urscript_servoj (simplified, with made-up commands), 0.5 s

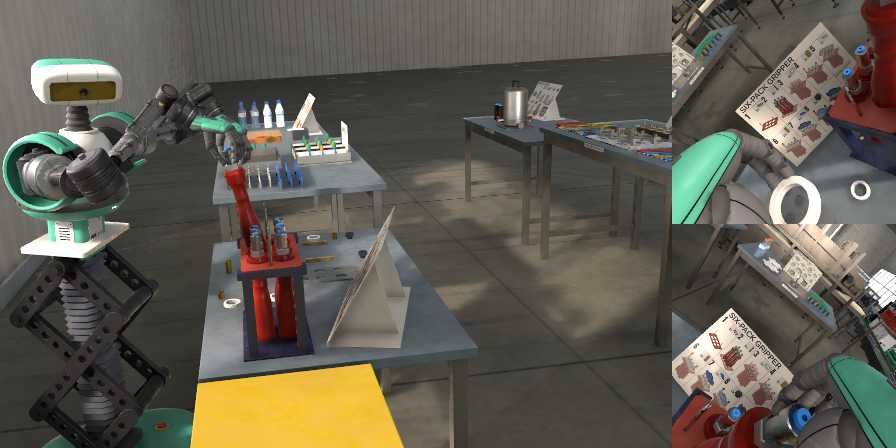R joints 98 41 -65 122 61 -89 60, 462 -43 476, 23 5 -97, 94 27 23, 20, tips 15 30 124, 21 65 125, 4 65 125, -12 61 122, -27 63 109. L joints 87 74 -53 133 83 -86 44, 399 200 428, 0 0 -100, -97 25 0, 44, tips 16 -17 124, 24 -77 126, 6 -76 125, -10 -43 56, -22 -42 51. Torso joints 287. Base. Camera 1000 -1754 799, -15 95 -28, 99 14 -5
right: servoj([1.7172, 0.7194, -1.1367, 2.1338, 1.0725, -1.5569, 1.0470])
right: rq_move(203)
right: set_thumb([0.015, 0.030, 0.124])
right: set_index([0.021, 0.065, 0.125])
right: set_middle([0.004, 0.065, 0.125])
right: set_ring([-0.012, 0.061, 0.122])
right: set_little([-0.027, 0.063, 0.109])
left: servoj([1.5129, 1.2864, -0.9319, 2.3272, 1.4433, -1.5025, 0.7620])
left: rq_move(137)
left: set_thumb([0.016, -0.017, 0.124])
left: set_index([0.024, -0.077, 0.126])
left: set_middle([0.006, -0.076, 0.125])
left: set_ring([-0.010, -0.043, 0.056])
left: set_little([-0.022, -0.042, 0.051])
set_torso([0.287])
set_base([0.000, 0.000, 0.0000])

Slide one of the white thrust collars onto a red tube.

right: servoj([1.7170, 0.7020, -1.1427, 2.1007, 1.0779, -1.5575, 1.0311])
right: rq_move(243)
right: set_thumb([0.018, 0.052, 0.116])
right: set_index([0.021, 0.049, 0.120])
right: set_middle([0.004, 0.059, 0.123])
right: set_ring([-0.013, 0.061, 0.122])
right: set_little([-0.027, 0.062, 0.109])
left: servoj([1.5125, 1.2876, -0.9317, 2.3275, 1.4441, -1.5014, 0.7614])
left: rq_move(177)
left: set_thumb([0.016, -0.033, 0.121])
left: set_index([0.023, -0.070, 0.125])
left: set_middle([0.006, -0.067, 0.122])
set_base([0.000, 0.000, -0.0002])
